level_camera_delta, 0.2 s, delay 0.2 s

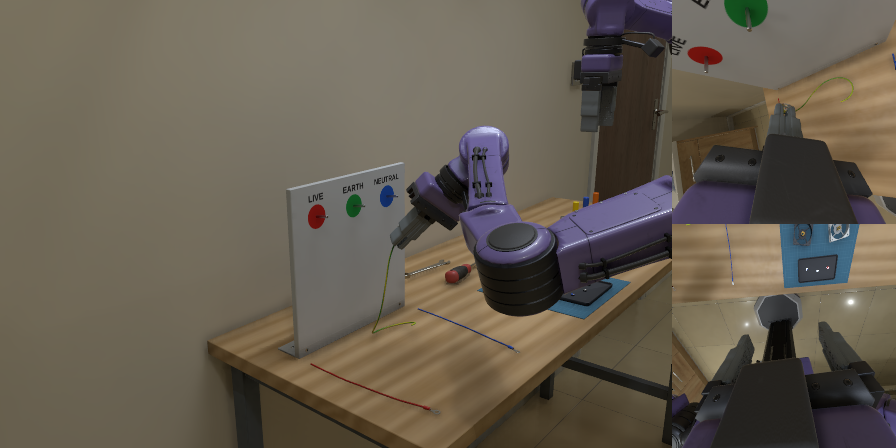R 486 138 1155, 0 100 0, 61 0 79, 94. L 104 319 1045, -65 73 19, 75 60 26, 4. Camera 1340, -1 27 96, 100 3 0

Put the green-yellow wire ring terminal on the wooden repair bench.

R500500500 L523540476468523499496
